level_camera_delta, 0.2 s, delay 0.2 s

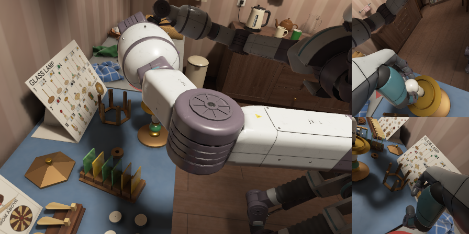R -97 514 1085, 4 100 -4, -75 0 -66, 16, tips 24 33 134, 25 83 136, 9 54 93. L 2 469 777, -2 100 -2, -67 -3 -74, 33, tips 23 -31 153, 34 -84 155, 8 -84 154. Base. Camera 1481, 8 61 79, 99 -14 0

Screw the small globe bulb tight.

R500500501500500500501t500500500i500500500m500500500 L500501501499595500485t501472491i498515496m500514495 B500500500
